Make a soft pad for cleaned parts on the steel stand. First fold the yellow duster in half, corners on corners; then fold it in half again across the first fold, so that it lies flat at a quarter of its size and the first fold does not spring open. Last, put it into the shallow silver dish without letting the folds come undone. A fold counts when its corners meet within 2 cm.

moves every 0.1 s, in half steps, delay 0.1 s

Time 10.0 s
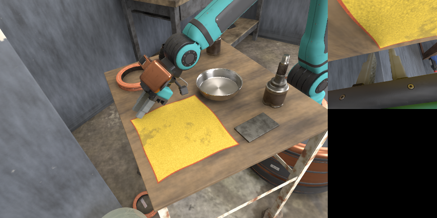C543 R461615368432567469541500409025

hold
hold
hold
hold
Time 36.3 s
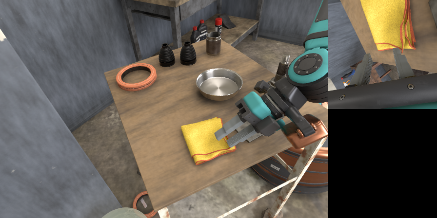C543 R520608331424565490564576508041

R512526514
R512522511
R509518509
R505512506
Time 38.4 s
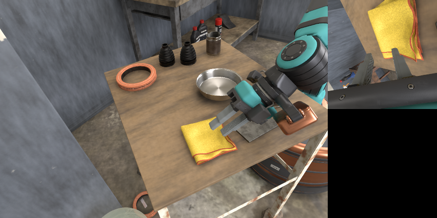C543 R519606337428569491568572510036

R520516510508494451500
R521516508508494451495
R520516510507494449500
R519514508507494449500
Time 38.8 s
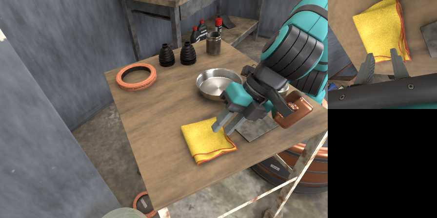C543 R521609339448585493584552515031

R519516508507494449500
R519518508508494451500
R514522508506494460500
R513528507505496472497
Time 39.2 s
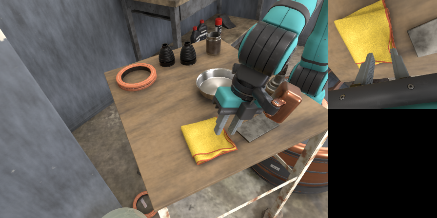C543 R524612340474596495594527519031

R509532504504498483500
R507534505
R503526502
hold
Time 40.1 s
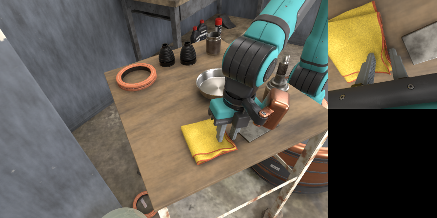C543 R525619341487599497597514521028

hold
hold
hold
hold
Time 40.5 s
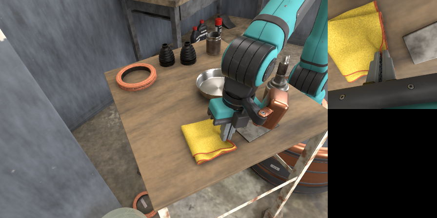C543 R525619341487599497597514521003

hold
R500488503496500512500
R499478504493500524500
R498472506490498535500
R497474510489494539500
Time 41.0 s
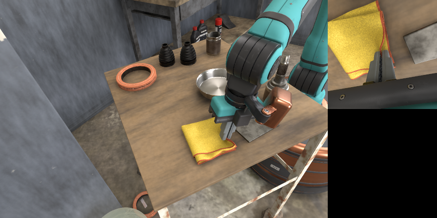C543 R525617341480598496596521521003

R498482513490490542500
R498492516488488541500
R502502514489490536500
R503512512490492532500
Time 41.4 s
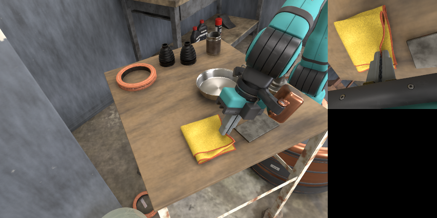C543 R524615343460591489588542524003

R504512508494496523500
hold
hold
hold
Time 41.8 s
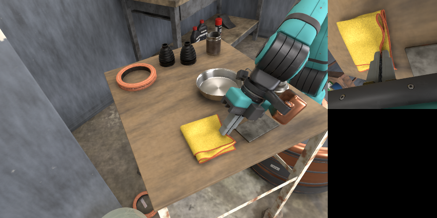C543 R524617344450585485582553524003

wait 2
R502494501500500500511
R502490501500500500514
R508480503
R510470503499500502500
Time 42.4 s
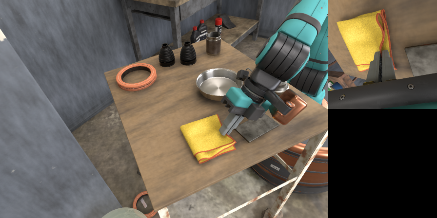C543 R524617344450585485582553524003

R504462498497504508500
R492462487496508517500
R475468477494512525500
R465476470494514530500
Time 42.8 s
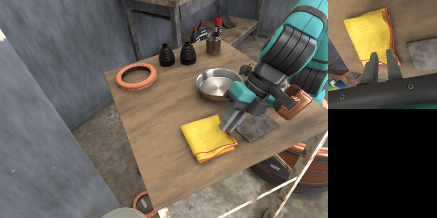C543 R525612343447583485580556522017

R471484475494512523500
hold
hold
hold
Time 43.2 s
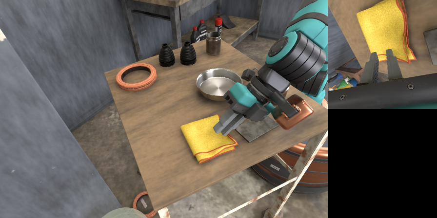C543 R520610339436576487574566516017

hold
R500498503499500502500
hold
hold
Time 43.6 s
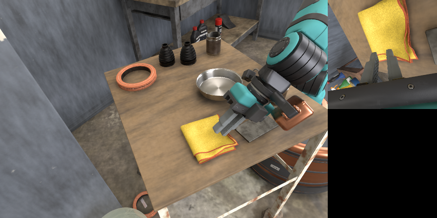C543 R520609339435575487573566515017

hold
R510512500
R517526497
R523534499
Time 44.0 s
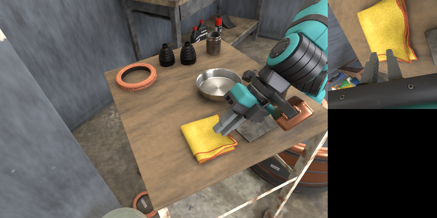C543 R520610339435575486573567514017

R523532499
R520526502
R516522502
hold
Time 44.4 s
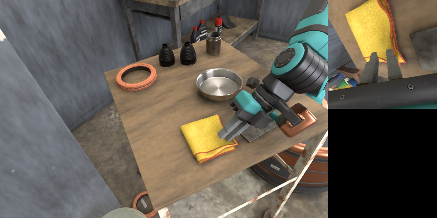C543 R523616338435574486573567515017

R506506502
hold
hold
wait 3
R498486503500500497500
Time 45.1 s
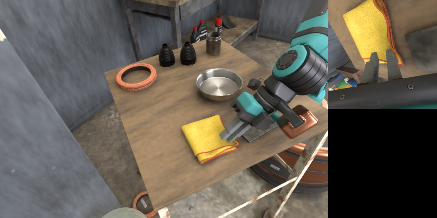C543 R524617338434574486573567514016

R495470504497498493504
R487462505492492484500
R481460506486488475500
R474466506480484466500
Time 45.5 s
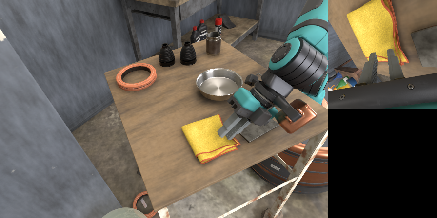C543 R523613339440578482577562515020

R469470505477482464505
R468472504475482463500
R466474503475482463500
R467476501476482461500
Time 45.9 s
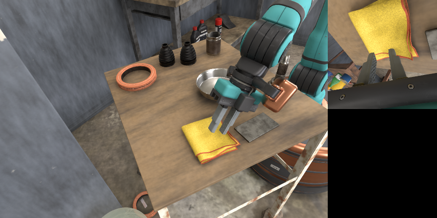C543 R518609340457585469586549515025

R466480500476480461504
R467484501476480461500
R467486501475480463500
R468490500475482463500
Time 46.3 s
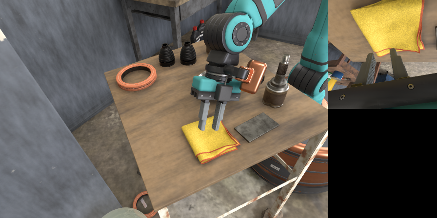C543 R513607340479587455593532519029

R468492500475482463504
R467494501476482461500
R464494502476482461500
R464494502476482461500
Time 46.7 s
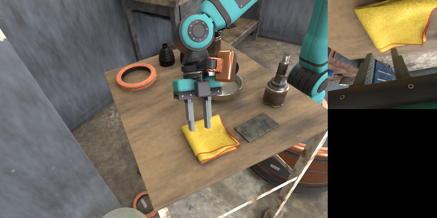C543 R507606340502582443596515525033

R467496501477482464500
R477496501483486473500
R489496502489492485500
hold
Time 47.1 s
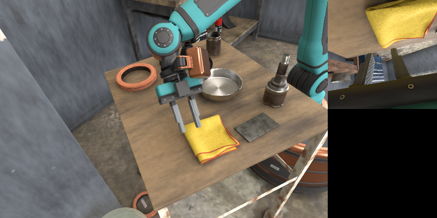C543 R502606340522573435594501533033

hold
hold
hold
hold
R507520490501500498500
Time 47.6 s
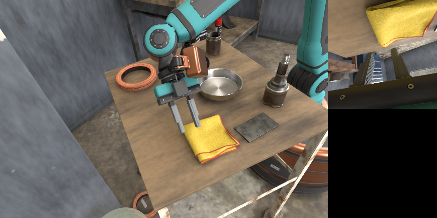C543 R502606340524572435594500534033

R512540479502500494500
R513554475
R512554479502500494500
R508550489
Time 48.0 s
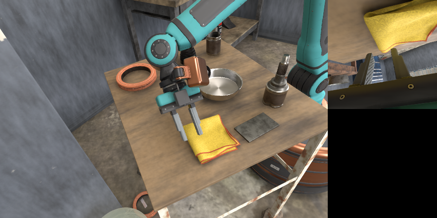C543 R503612337525572435594497534033

R506544495
R503530500
hold
hold
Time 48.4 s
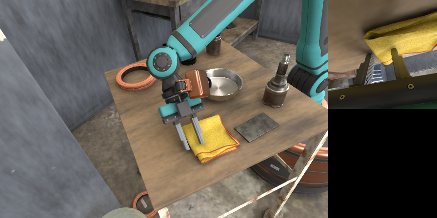C543 R504618335526572435594496534033

hold
hold
R502504501499500502467
hold
hold
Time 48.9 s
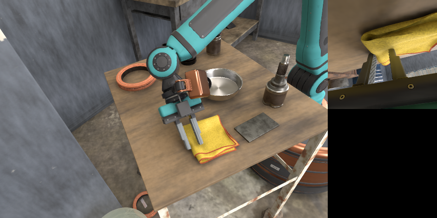C543 R504618335526571435594496534014

R502504501502500501500
hold
hold
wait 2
R506482502
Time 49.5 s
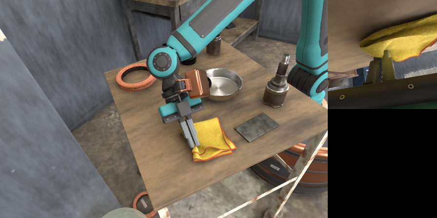C543 R504618335526571435594496534003

R512456504
R515428506502504501500
R520406510500510500500
R522394511499516502500
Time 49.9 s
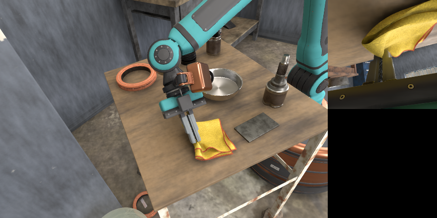C543 R505612336525572435594496533003

R525386513499522502500
R531386525499526502500
R536394536499530502500
R535418540499536502500
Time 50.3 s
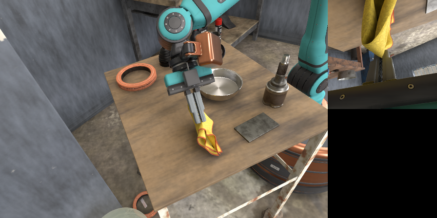C543 R509595338517572433598497521003

R529444538499542502500
R525464537500548500500
R524474539502550501500
R523480543502550501500
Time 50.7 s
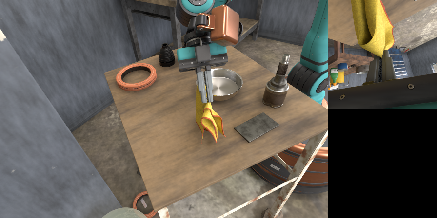C543 R514586344502572431600497499003

R525484547500550503500
R527488549500550503500
R527490551500550503500
R529490553500550503500
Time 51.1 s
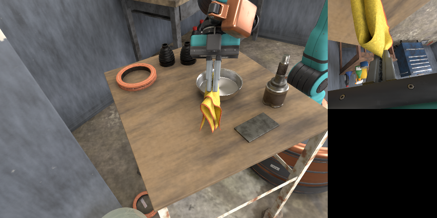C543 R518584351482572433596497472003

R528490554500550503500
R528490554500550503500
R528492554502552501500
R529492553500552500500
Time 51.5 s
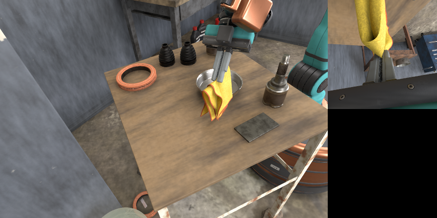C543 R522583359464572441585498447003

R529492553502550501500
R529492553500550503500
R527492551500550503500
R527492551500550503500
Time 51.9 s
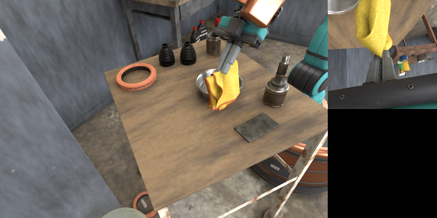C543 R527583368448572455565499424003

R527490551499550502500
R526492553499552502500
R526490550499548502500
R518492537502536501500
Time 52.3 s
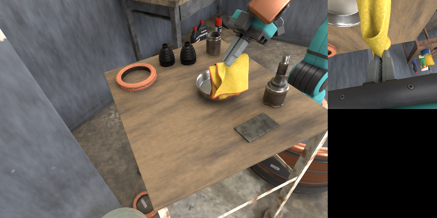C543 R530582375438572468545499411003

hold
R506496509502510501500
hold
R503498502
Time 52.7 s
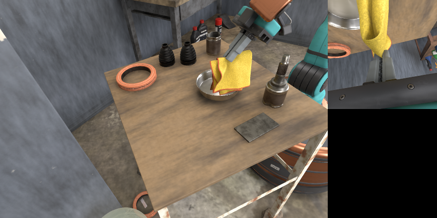C543 R532581379434572477534500406003

hold
hold
hold
hold
hold
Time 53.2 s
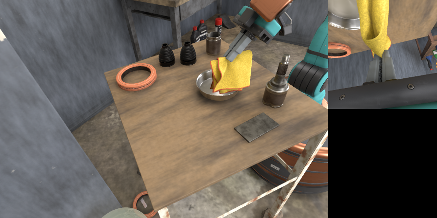C543 R532581379434572477534500406003

R506498492486500492500
R509500484473500486500
R512500479462500480500
R512502479459500478500
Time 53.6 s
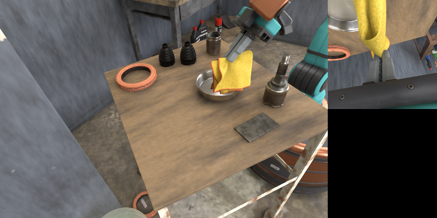C543 R532581378437572473534494406003

R511510478461498479500
R508520481464498482500
R502536497474500489500
R494546518482502494500
